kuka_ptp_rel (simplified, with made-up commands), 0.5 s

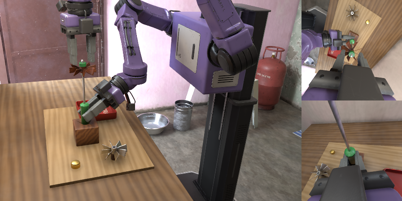R joints 113 -16 59 84 30 65 -88, 548 205 98, 82 28 -50, 33 -94 0, 21. L joints 155 -12 -7 77 43 -95 132, 549 206 274, -1 0 -100, 96 29 0, 42. Torso joints 657. Base. Camera 633 1028 521, -31 -86 -41, -95 31 5

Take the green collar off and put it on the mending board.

R: GRIP(0.0)
L: PTP_REL {A1 -0.25, A2 -0.07, A3 0.01, A4 0.35, A5 -0.20, A6 0.74, A7 -0.39}
